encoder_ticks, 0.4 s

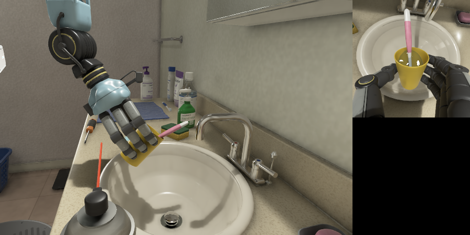R joints 43 38 -2 140 -6 -33 73, 467 -386 88, 44 -37 -82, -40 -90 19, 61, tips 0 -45 176, 30 41 178, 0 40 178, -30 36 178. Torso joints 570. Camera 250 -875 323, 53 79 -30, 84 -55 4
2541,2486,2031,3638,1977,1667,2877,61,0,-45,176,30,41,178,0,40,178,-30,36,178,570

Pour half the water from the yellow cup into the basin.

2486,2471,1997,3609,2030,1775,2850,47,0,-33,174,30,36,178,0,33,177,-30,31,177,570
